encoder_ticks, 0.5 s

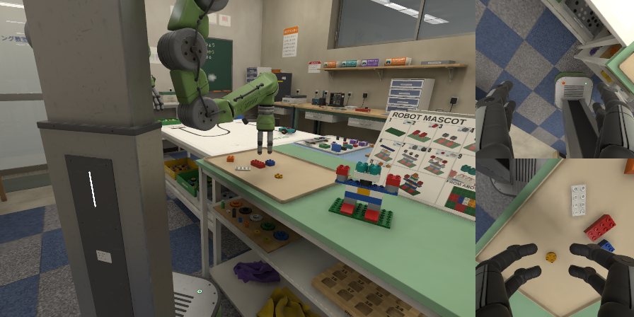R joints 33 -24 27 108 121 145 79, 307 -349 100, -1 -1 -100, 99 17 -1, 45, tips 18 -32 134, 18 29 131, -18 28 131, -18 -29 131. L joints 6 -45 92 70 70 -160 154, 397 230 241, 0 0 -100, 0 -100 0, 126, tips 18 74 147, 18 -74 147, -18 -74 147, -18 74 147. Torso joints 748. Base. Camera -630 -495 369, 92 25 -30, 27 -96 1
2422,1772,2356,3281,3427,3697,2948,45,18,-32,134,18,29,131,-18,28,131,-18,-29,131,2115,1539,3094,2842,2846,231,3804,126,18,74,147,18,-74,147,-18,-74,147,-18,74,147,748,0,0,2048

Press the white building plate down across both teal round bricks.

2196,1820,2239,3285,3527,3572,3225,41,18,-29,130,18,29,130,-18,29,130,-18,-29,130,2115,1539,3094,2842,2847,231,3804,126,18,74,147,18,-74,147,-18,-74,147,-18,74,147,748,0,0,2048
